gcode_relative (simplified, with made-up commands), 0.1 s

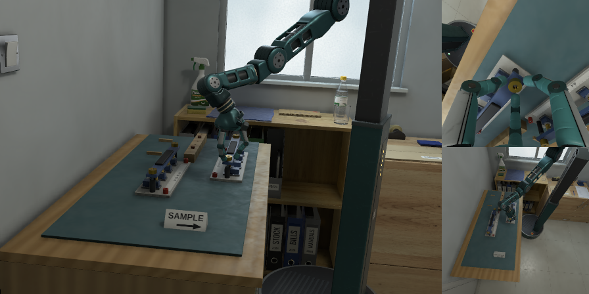R 265 445 950, 0 -1 -100, 89 45 0, 34, tips 0 -26 152, 22 13 152, -22 13 153. Base. Camera -368 1832 1409, 41 -87 -27, -90 -44 5

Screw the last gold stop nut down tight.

G4 P0
